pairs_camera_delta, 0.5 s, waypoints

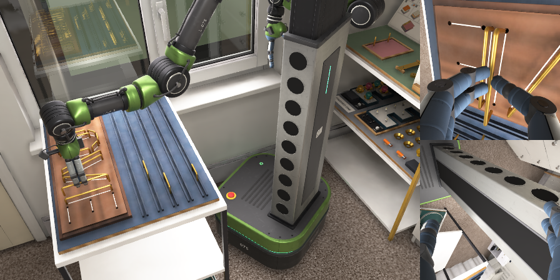R 308 -336 1621, 38 93 0, 69 -28 -67, 126, tips 0 -75 146, 12 74 147, -12 74 147. L -395 123 1222, 17 91 39, -34 -31 89, 1, tips 0 10 145, 12 -8 147, -12 -8 147. Base. Camera 1754, -5 -75 -67

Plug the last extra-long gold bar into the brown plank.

R: position x=+0 y=+0 z=+0 rotation rx=+0.0 ry=+0.0 rz=+0.0 | L: position x=+1 y=+15 z=+13 rotation rx=-0.6 ry=-0.2 rz=-0.2 grip=-1 thumb thumb_x=+0 thumb_y=-10 thumb_z=-4 index index_x=+0 index_y=+10 index_z=-4 middle middle_x=+0 middle_y=+10 middle_z=-4 | base forward=+0 left=+0 turn_left=+0.0
